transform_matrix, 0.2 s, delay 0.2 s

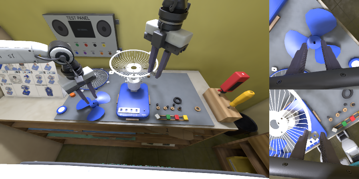R 453 -68 252, 6 6 -100, -70 -70 -9, 31. L 418 251 89, 0 0 -100, -79 62 0, 37. Camera 148 3 490, 65 3 -76, 4 -100 0
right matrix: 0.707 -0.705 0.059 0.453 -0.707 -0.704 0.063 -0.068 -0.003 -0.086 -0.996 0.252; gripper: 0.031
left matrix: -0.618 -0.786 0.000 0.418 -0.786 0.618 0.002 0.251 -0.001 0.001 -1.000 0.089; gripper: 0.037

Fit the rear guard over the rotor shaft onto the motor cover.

right matrix: 0.707 -0.705 0.058 0.452 -0.707 -0.705 0.058 -0.066 0.001 -0.082 -0.997 0.235; gripper: 0.000
left matrix: -0.619 -0.785 0.000 0.418 -0.785 0.619 0.002 0.252 -0.002 0.001 -1.000 0.090; gripper: 0.059
